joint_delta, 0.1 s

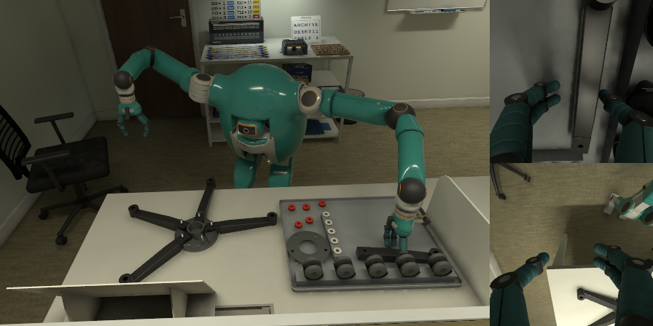R joints 114 138 -85 130 108 -87 -94, 284 -472 192, 1 0 -100, -35 94 0, 67, tips 0 -43 145, 12 41 147, -12 42 147. L joints 66 97 -58 77 -78 71 14, 473 583 30, 1 0 -100, 96 27 1, 58, tips 0 50 145, 12 -25 147, -12 -24 146. Torso joints 378. Base. Camera 1303 390 872, -78 -28 -56, -32 95 -3

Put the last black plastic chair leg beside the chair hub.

R500500500500500500500501t500500500i500500500m500500500 L500500500500500500500495t500500500i500506500m500505500 B500500500
